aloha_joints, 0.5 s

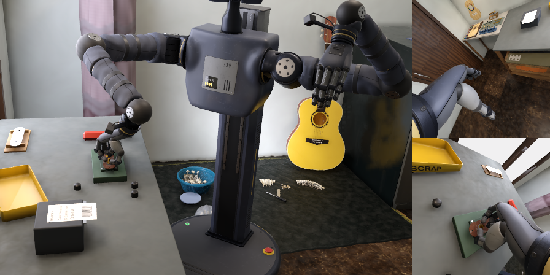R joints 99 22 -115 95 88 -103 167, 503 -176 36, 1 0 -100, -11 -99 0, 6, tips 18 32 107, 18 62 108, 6 44 74, -10 40 66, -21 39 60. L joints 24 92 24 118 97 -99 29, 374 411 346, 0 0 -100, -100 0 0, 96, tips 15 12 123, 21 -106 124, 4 -106 125, -13 -107 122, -28 -104 102. Torso joints 588. Camera 1607 669 740, -83 -39 -40, -45 89 6
[0.427, 1.606, 0.415, 2.051, 1.693, -1.729, 0.500, 1.00, 0.015, 0.012, 0.123, 0.021, -0.106, 0.124, 0.004, -0.106, 0.125, -0.013, -0.107, 0.122, -0.028, -0.104, 0.102, 1.726, 0.390, -2.015, 1.663, 1.533, -1.806, 2.912, 0.06, 0.018, 0.032, 0.107, 0.018, 0.062, 0.108, 0.006, 0.044, 0.074, -0.010, 0.040, 0.066, -0.021, 0.039, 0.060, 0.588]

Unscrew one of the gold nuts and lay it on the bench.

[0.427, 1.606, 0.414, 2.051, 1.693, -1.729, 0.501, 1.00, 0.015, 0.012, 0.123, 0.021, -0.106, 0.124, 0.004, -0.106, 0.125, -0.013, -0.107, 0.122, -0.028, -0.104, 0.102, 1.738, 0.381, -2.031, 1.643, 1.566, -1.799, 2.924, 0.02, 0.017, 0.036, 0.107, 0.018, 0.058, 0.108, 0.006, 0.044, 0.074, -0.010, 0.040, 0.066, -0.021, 0.039, 0.059, 0.587]
